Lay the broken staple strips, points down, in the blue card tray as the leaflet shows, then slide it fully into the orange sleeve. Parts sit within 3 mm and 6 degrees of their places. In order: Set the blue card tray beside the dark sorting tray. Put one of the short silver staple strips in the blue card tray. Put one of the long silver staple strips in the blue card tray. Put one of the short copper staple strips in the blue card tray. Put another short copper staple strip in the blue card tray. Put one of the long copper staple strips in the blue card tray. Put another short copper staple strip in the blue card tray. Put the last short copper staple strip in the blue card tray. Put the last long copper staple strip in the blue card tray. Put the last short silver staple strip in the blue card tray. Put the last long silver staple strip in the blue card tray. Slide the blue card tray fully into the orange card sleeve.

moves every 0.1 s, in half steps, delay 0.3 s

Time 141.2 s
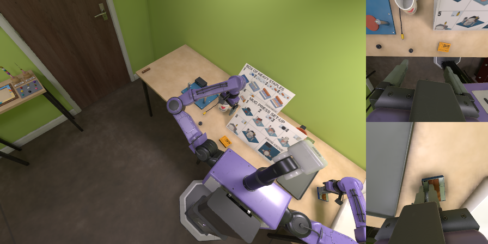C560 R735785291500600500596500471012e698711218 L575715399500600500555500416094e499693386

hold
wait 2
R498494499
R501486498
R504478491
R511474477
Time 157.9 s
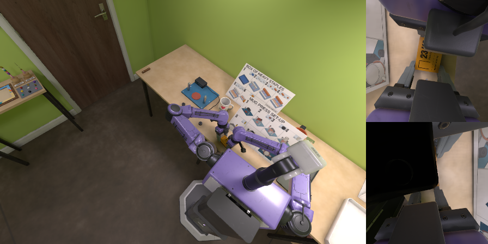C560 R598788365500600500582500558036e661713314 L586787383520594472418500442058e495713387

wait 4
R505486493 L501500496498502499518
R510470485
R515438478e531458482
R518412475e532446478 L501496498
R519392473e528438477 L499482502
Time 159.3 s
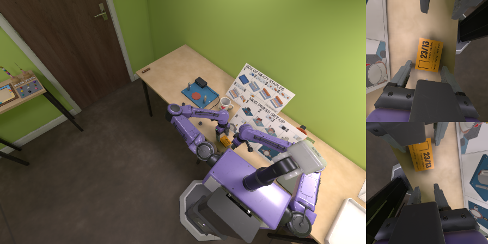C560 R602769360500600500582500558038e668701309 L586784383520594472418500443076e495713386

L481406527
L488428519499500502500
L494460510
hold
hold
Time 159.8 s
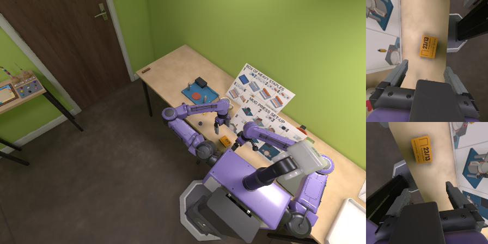C560 R603759357500600500582500558094e670695307 L581763389520594472418501443094e490716382

hold
hold
hold
hold
hold
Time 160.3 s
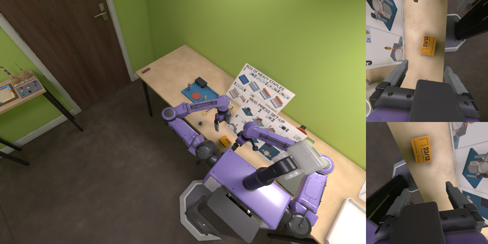C560 R603759357500600500582500558094e670695307 L581758390519594472418500443094e490715382

hold
hold
hold
hold
hold
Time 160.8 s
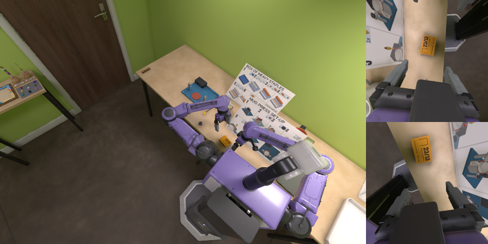C560 R603759357500600500582500558094e670695307 L581758390519594472418500443094e490715382

done
